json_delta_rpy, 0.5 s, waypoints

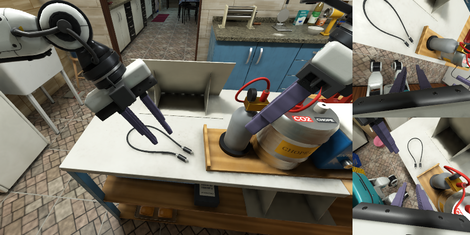R 357 -194 297, 11 36 -93, 66 -72 -20, 33. L 398 11 235, -9 -46 -88, 32 -85 41, 33. Base. Head -5 44. Camera 152 -7 526, 72 -6 -70, -9 -100 0

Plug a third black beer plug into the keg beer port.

{"right": {"position": {"x": 0.2, "y": -0.1, "z": 0.0}}, "left": {"position": {"x": 61.5, "y": -55.4, "z": -136.6}, "rotation": {"roll": 13.9, "pitch": 20.1, "yaw": 26.9}}, "head": {"pan": 0.1, "tilt": 0.0}}
